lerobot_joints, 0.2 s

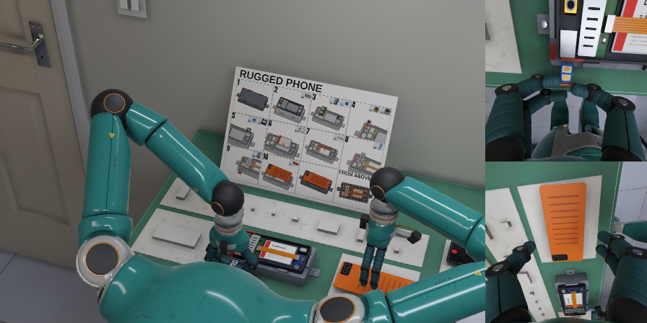R joints 117 90 -72 128 107 -90 -111, 407 -242 77, 0 0 -100, -100 6 1, 95, tips 0 -57 146, 12 55 147, -12 55 146. L joints 149 55 -105 138 -78 63 16, 330 71 29, 6 1 -100, 0 -100 -1, 7, tips 0 15 130, 12 -14 131, -12 -5 130. Torso joints 349. Base. Camera -754 -376 1331, 72 27 -64, 34 -94 -2
{"right_j1.pos": 117.0, "right_j2.pos": 90.1, "right_j3.pos": -71.9, "right_j4.pos": 128.1, "right_j5.pos": 106.9, "right_j6.pos": -89.5, "right_j7.pos": -111.1, "right_grip.pos": 75, "right_thumb_x.pos": 0.0, "right_thumb_y.pos": -56.9, "right_thumb_z.pos": 145.6, "right_index_x.pos": 11.5, "right_index_y.pos": 55.3, "right_index_z.pos": 146.6, "right_middle_x.pos": -11.5, "right_middle_y.pos": 55.1, "right_middle_z.pos": 146.4, "left_j1.pos": 148.6, "left_j2.pos": 55.1, "left_j3.pos": -104.9, "left_j4.pos": 138.1, "left_j5.pos": -78.1, "left_j6.pos": 62.9, "left_j7.pos": 16.4, "left_grip.pos": 6, "left_thumb_x.pos": 0.0, "left_thumb_y.pos": 14.7, "left_thumb_z.pos": 129.6, "left_index_x.pos": 11.5, "left_index_y.pos": -13.9, "left_index_z.pos": 131.4, "left_middle_x.pos": -11.5, "left_middle_y.pos": -5.5, "left_middle_z.pos": 129.8, "t1.pos": 349.4, "forward.pos": 0.0, "left.pos": 0.0, "turn_left.pos": 0.0}

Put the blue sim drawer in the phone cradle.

{"right_j1.pos": 117.0, "right_j2.pos": 90.0, "right_j3.pos": -71.9, "right_j4.pos": 128.1, "right_j5.pos": 106.9, "right_j6.pos": -89.5, "right_j7.pos": -111.1, "right_grip.pos": 76, "right_thumb_x.pos": 0.0, "right_thumb_y.pos": -56.4, "right_thumb_z.pos": 145.3, "right_index_x.pos": 11.5, "right_index_y.pos": 55.5, "right_index_z.pos": 146.4, "right_middle_x.pos": -11.5, "right_middle_y.pos": 55.5, "right_middle_z.pos": 146.3, "left_j1.pos": 148.4, "left_j2.pos": 55.8, "left_j3.pos": -104.9, "left_j4.pos": 138.5, "left_j5.pos": -78.6, "left_j6.pos": 62.4, "left_j7.pos": 16.7, "left_grip.pos": 0, "left_thumb_x.pos": 0.0, "left_thumb_y.pos": 11.8, "left_thumb_z.pos": 128.3, "left_index_x.pos": 11.5, "left_index_y.pos": -9.1, "left_index_z.pos": 129.2, "left_middle_x.pos": -11.5, "left_middle_y.pos": -6.2, "left_middle_z.pos": 129.8, "t1.pos": 349.4, "forward.pos": -0.1, "left.pos": 0.1, "turn_left.pos": 0.0}
